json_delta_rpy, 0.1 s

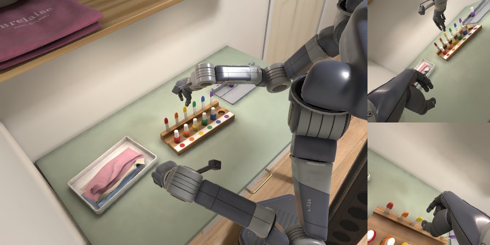R 585 -16 146, 9 -3 -100, 90 -42 9, 12, tips 15 28 124, 15 66 125, 6 43 74, -10 40 66, -21 39 59. L 394 349 158, 8 -4 -100, -86 50 -9, 21, tips 15 -28 124, 23 -65 125, 6 -65 125, -10 -40 66, -21 -39 59. Base. Camera 64 702 895, 43 -57 -70, -84 -53 -8

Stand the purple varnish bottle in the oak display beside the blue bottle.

{"right": {"position": {"x": 0.2, "y": -0.3, "z": 2.6}}}
